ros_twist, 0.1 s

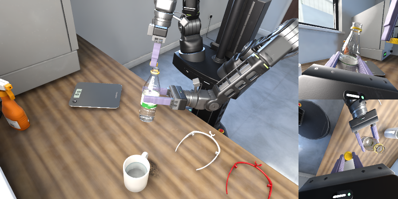R 545 -21 1119, 19 4 -98, 76 63 17, 31. L 649 48 1052, 75 -66 11, -63 -75 -22, 61. Camera 1074 442 1557, -55 -49 -67, -71 70 7

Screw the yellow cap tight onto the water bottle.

right_twist: {linear: {x: -0.030, y: -0.023, z: 0.154}, angular: {x: 0.01, y: -0.24, z: 0.33}}
right_gripper: {position: 0.025}
left_twist: {linear: {x: -0.117, y: -0.192, z: -0.013}, angular: {x: 0.20, y: -0.27, z: -0.29}}
left_gripper: {position: 0.054}
